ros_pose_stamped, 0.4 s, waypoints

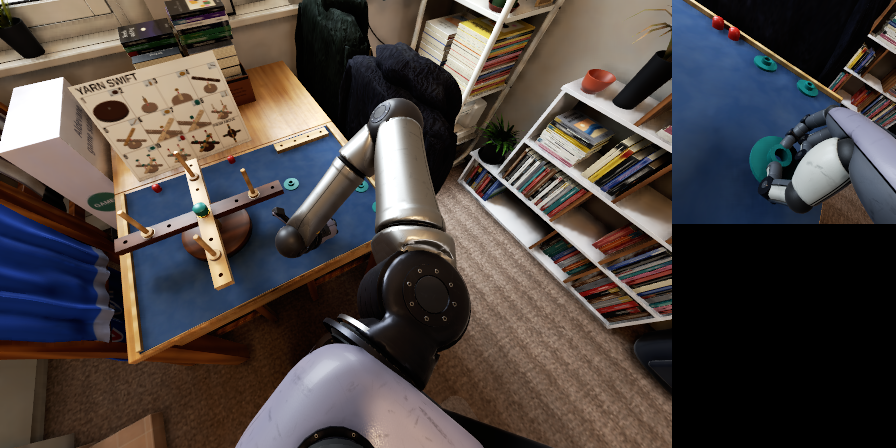R 342 -299 49, 35 -15 -93, -40 -92 0, 8, tips 15 24 90, 15 53 92, 5 37 56, -9 35 50. Base. Head -52 59. Camera 93 -55 668, 32 -40 -86, -78 -62 0
pose: {position: {x: 0.3417, y: -0.2986, z: 0.0494}, orientation: {x: 0.961, y: -0.200, z: 0.188, w: 0.038}}
gripper: {position: 0.0084}
thumb: {thumb_x: 0.0147, thumb_y: 0.0238, thumb_z: 0.0904}
index: {index_x: 0.0151, index_y: 0.0529, index_z: 0.0921}
middle: {middle_x: 0.0053, middle_y: 0.0367, middle_z: 0.0560}
ring: {ring_x: -0.0085, ring_y: 0.0347, ring_z: 0.0501}
base: {forward: 0.0000, left: 0.0000, turn_left: 0.000}
head: {pan: -0.902, tilt: 1.033}

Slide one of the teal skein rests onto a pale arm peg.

pose: {position: {x: 0.3661, y: -0.2911, z: 0.2180}, orientation: {x: 0.968, y: -0.164, z: 0.186, w: 0.032}}
gripper: {position: 0.0000}
thumb: {thumb_x: 0.0149, thumb_y: 0.0261, thumb_z: 0.0892}
index: {index_x: 0.0157, index_y: 0.0487, index_z: 0.0905}
middle: {middle_x: 0.0053, middle_y: 0.0367, middle_z: 0.0566}
ring: {ring_x: -0.0085, ring_y: 0.0348, ring_z: 0.0500}
head: {pan: -0.902, tilt: 1.031}
